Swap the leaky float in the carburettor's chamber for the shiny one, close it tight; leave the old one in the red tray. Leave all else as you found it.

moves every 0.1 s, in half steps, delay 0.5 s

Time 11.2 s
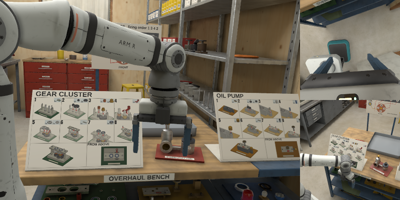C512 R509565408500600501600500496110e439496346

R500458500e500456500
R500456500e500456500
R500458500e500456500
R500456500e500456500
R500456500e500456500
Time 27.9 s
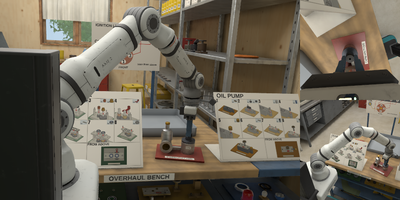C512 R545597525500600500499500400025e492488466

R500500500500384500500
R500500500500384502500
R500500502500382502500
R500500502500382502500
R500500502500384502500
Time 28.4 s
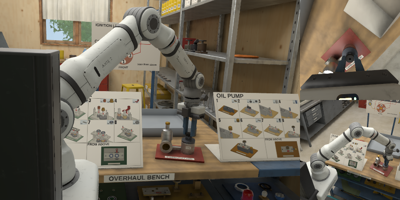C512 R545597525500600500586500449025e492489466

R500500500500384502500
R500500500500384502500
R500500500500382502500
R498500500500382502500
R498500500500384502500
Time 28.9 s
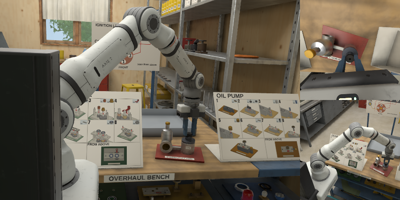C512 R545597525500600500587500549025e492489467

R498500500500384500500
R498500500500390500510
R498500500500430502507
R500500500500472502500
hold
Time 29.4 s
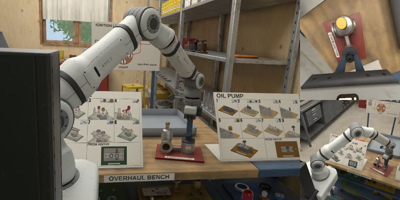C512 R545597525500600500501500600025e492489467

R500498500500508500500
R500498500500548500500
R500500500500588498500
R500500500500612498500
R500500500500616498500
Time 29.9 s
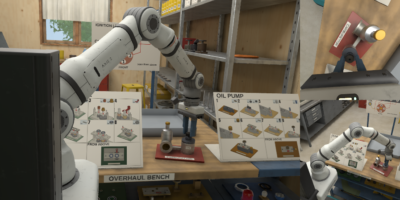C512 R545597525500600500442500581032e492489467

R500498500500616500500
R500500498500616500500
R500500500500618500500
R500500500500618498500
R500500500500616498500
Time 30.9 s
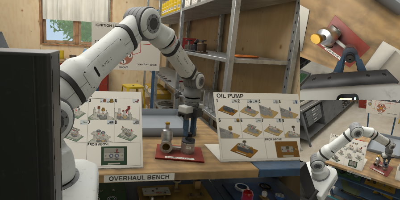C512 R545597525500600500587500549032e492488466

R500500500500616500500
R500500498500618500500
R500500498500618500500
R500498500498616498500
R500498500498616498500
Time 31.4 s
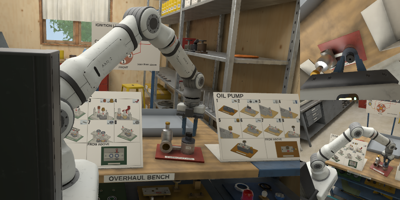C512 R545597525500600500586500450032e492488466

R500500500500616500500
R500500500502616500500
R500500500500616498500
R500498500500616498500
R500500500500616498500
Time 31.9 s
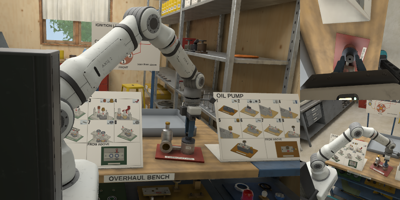C512 R545597525500600499500499400032e492489467

R500500500500618500500
R500500500500618500500
R500500500500616500500
R500500500500608498500
R500500500500570498500
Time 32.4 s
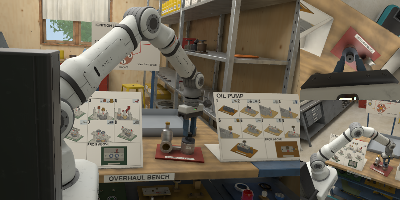C512 R545597525500600500414500450032e492488466

R500498500500528500500
hold
R500500500500500500489
hold
hold
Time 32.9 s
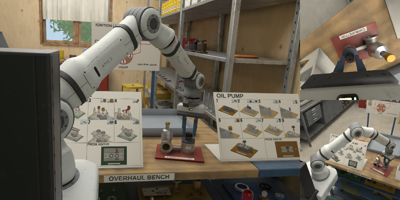C512 R545597525500600500411500545032e492489466

hold
hold
hold
R500498500500452500500
R500498500500406500500
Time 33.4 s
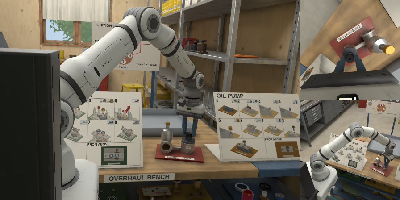C512 R545597525500600500414500550026e492489466

R500498500500386502500
R500498500500384502500
R500498500500384502500
R500498500500384502500
R500498500500384502500
R500498500500382502500
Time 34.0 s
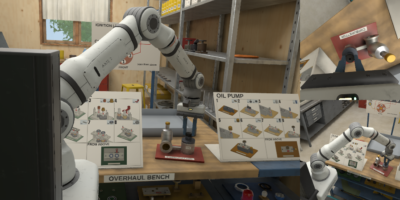C512 R545597525500600500401500510026e492489466

R500500500500382502500
R500500500500384502500
R500500500500384500500
R500500500500384500500
R500498500500382500500
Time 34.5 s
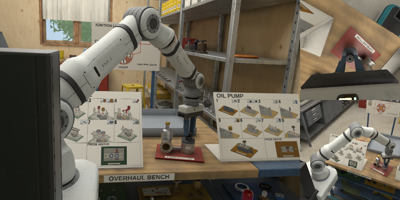C512 R545597525500600500441500419026e492488466

R500498500500382502500
R500500500500384502500
R500500500500384502500
R500500500500384500500
R500500500500384502500
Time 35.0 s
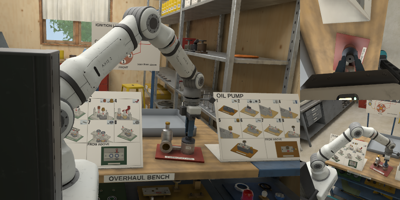C512 R545597525500600500540500408026e492488466

R500500502500384502500
R500500502500382502500
R500500502502382502500
R500500502502384502500
R500500500500384500500
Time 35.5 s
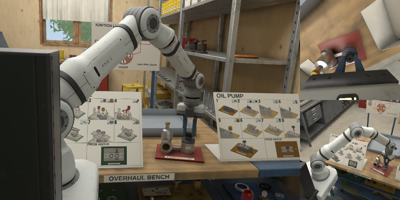C512 R545597525500600500599500489026e492488466

R500500500500384500500
R498500500500382502500
R498500500500382502500
R498500500500384502500
R498500500500392500510
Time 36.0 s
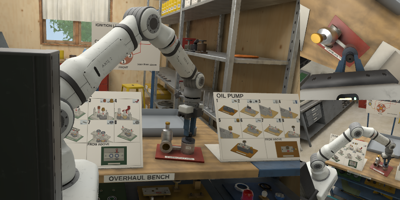C512 R545597525500600500560500580026e492488466

R498500500500430500507
R498500500500472502500
hold
R502498500500508500500
R502498500500546498500
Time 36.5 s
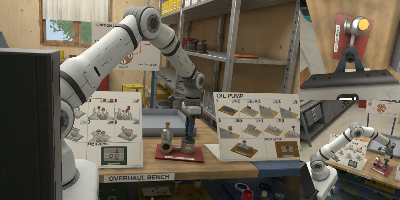C512 R545597525500600500461500592026e492488466

R500498500500588498500
R500500500500612500500
R500500500500616500500
R500500498500616500500
R500500500500618498500
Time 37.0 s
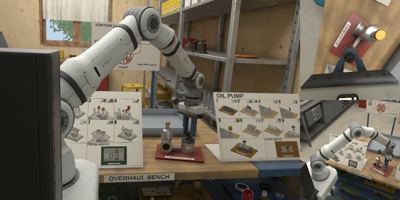C512 R545597525500600500446500584033e492488466

R500500500500618498500
R500500500500616500500
R500500500500616500500
R500500500500616500500
R500500500500616500500
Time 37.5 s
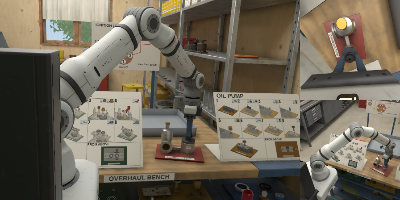C512 R545597525500600500541500591033e492488466

R500498498500616500500
R500498498498616500500
R500500500498618498500
R500500502500618498500
R500500500500616498500
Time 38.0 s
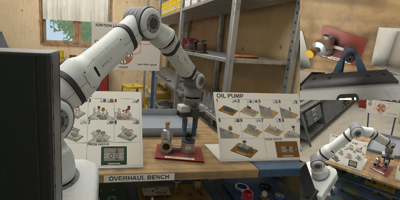C512 R545597525500600500599500510033e492488466

R500498498500616500500
R500500500500616500500
R500500500500616500500
R500500500500616498500
R500500500500616498500
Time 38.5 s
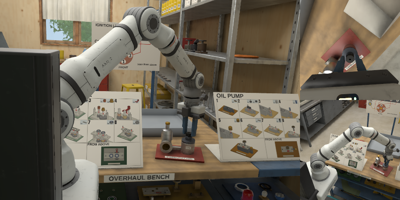C512 R545597525500600500558500419033e492488466

R500500500500616498500
R500500500500618500500
R500500500500618500500
R500500500500616498500
R500498500500616498500
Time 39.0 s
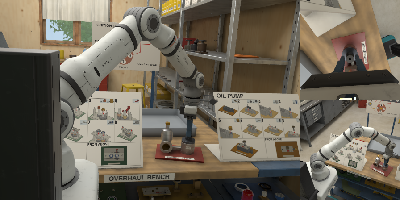C512 R545597525500600500459500409033e492488466

R500498500500616498500
R500500500500608500500
R500500500500570500500
R500500500500528500500
hold
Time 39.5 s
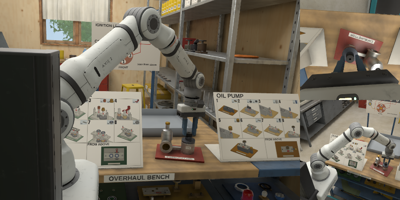C512 R545597525500600500401500489033e492488466

R500500500500500500489
hold
hold
hold
hold
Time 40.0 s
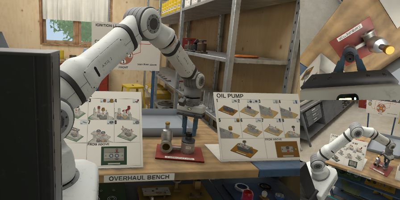C512 R545597525500600500413500550033e492489466

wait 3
R500500500500454500500
R500498500500406500500
R500498498500384500500
R500500498500384500500
R500500498500384502500
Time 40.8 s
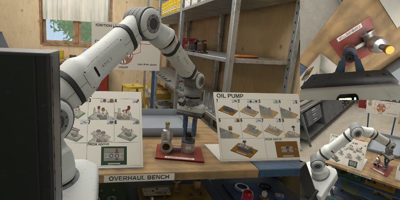C512 R545597525500600500413500550025e492489466

R500498498500384502500
R500498498500384502500
R500498500500384502500
R500498500500384502500
R500500500500384500500
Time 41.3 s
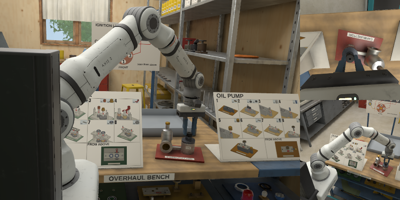C512 R545597525500600500409500459025e492488466

R500500500500382500500
R502498500500382500500
R500498500500384502500
R500498500500384502500
R500498500500384500500
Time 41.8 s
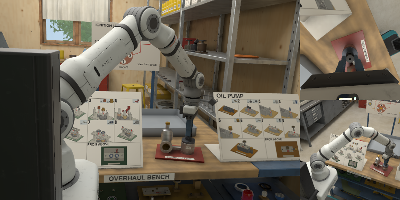C512 R545597525500600500489500401025e492488466

R500500500500384500500
R500500500500384500500
R500500500500382502500
R500498502500382502500
R500500502500384502500
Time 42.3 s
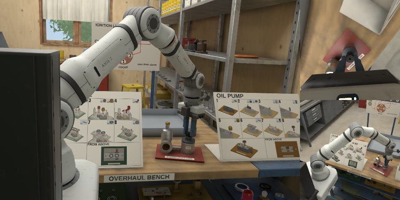C512 R545597525500600500580500441025e492488466

R500500502500384502500
R500500500500384502500
R500500500502384502500
R500500500502384502500
R500500500500382500500
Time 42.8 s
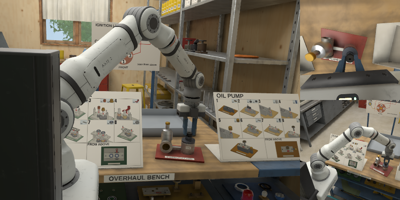C512 R545596525500600499592500540025e492488466

R500500500500382500500
R500500500500384500500
R500500500500392502510
R500500500500430502507
R500500500500472500500
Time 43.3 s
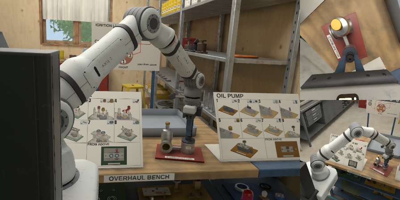C512 R545596525500600500512500599025e492488466

hold
R498498500500508500500
R500498500500546500500
R500500500500588500500
R500500500500612498500
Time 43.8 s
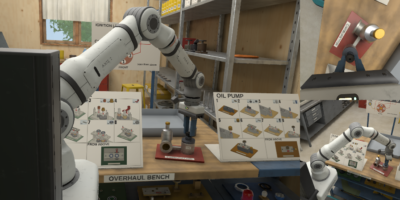C512 R545597525500600500443500582034e492488466

R500500500500618498500
R500498500500618498500
R500500498500616500500
R500500498500616500500
R500500500500616500500
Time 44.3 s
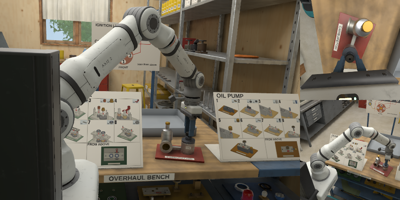C512 R545596525500600500491500600032e492488466

R500500500500616498500
R500500500500616498500
R500500500500616500500
R500498500500616500500
R500500500500618500500
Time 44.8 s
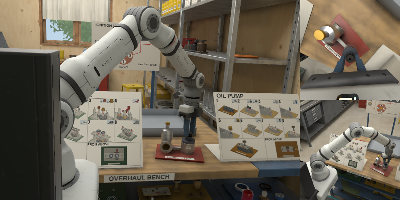C512 R545596525500600500582500558032e492488466

R498500500500618500500
R500500500500616500500
R500500500500616500500
R500500500500616498500
R500500500500616498500
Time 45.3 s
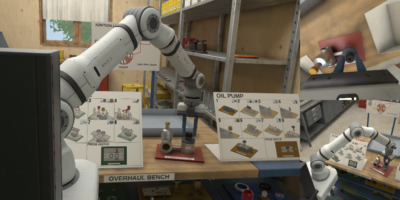C512 R545596525500600500591500458032e492488466

R500498500500616500500
R500498500500616500500
R500500500500616500500
R500500500500618498500
R500500498500618498500
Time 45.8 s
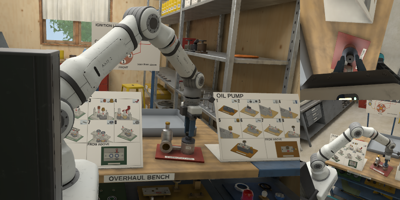C512 R545597525501600500510500400032e492488466

R500498500500616500500
R500500500500616500500
R500500500500616500500
R500500500500616498500
R500498500500608498500
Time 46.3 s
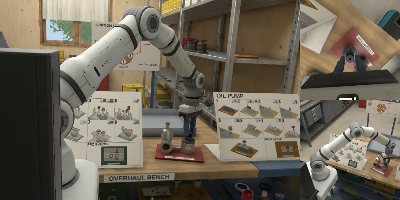C512 R545596525500600500419500442032e492488466

R500500500500570500500
R500500500500528500500
hold
R500498500500500500489
hold
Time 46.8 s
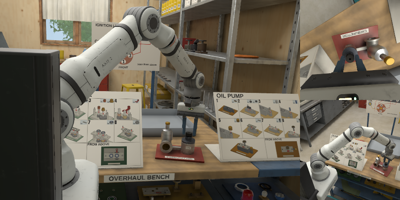C512 R545596525500600500408500539032e492488466

R500500500
hold
hold
hold
R500500500500456500500
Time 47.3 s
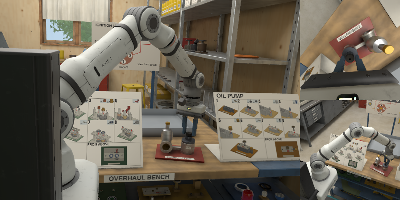C512 R545596525500600500414500550026e492488466

R500500500500412500500
R500500500500390500500
R500500500500390500500
R500500500500390502500
R500500500500390502500
R500500500500388502500
R500498500500388502500
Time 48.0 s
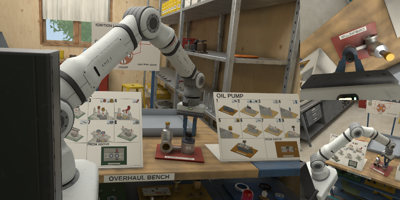C512 R545596525500600500401500513025e492488466

R500498500500390500500
R500498500500390500500
R500498500500388502500
R500498500500388502500
R500498500500390500500
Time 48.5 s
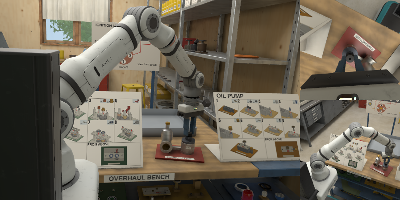C512 R545596525500600500435500424025e492488466

R500498500500390500500
R500498500500390500500
R500498500500388502500
R500498500500388502500
R500496500500390500500
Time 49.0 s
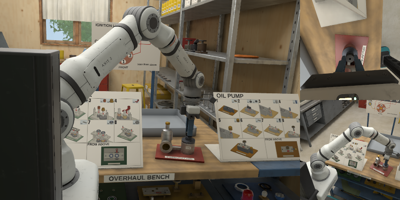C512 R545596525500600500528500404025e492488466

R500496500500390500500
R500496500500390502500
R500496500500388502500
R500496500500388502500
R500496500500390500500
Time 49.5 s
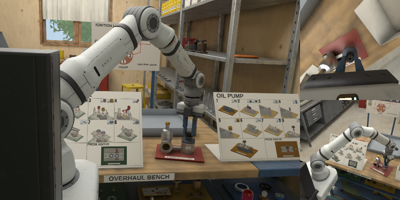C512 R545596525500600500596500471025e492488466

R500496500502390502500
R500498500500390502500
R500500500500396500500
R498500500500432500500
hold
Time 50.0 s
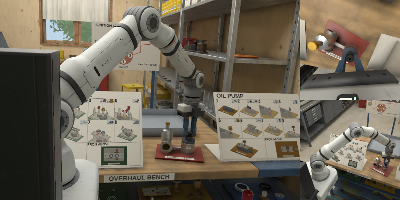C512 R545596525500600499576500565025e492488466

R500500500
hold
R500498500
R500488500
R496480496
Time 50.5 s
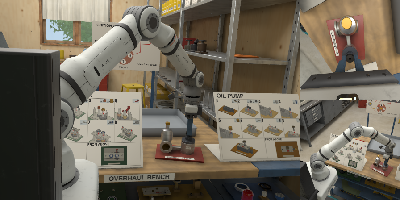C512 R545595525500600500508500600025e491488466

R484486477
R469500456
R453524432
R442540420
R438552415
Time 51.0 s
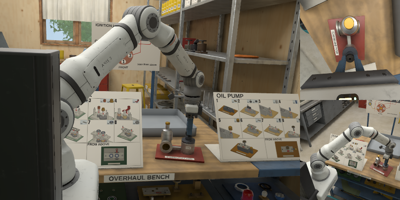C512 R545594525500600500508500600025e491487465

R440556417
R447562426
R456566439
R475560464
R491548485
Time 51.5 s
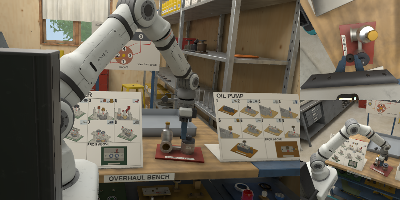C512 R535599510501600500508500600025e486478459

R498532498
R500520500
hold
R500502500
hold
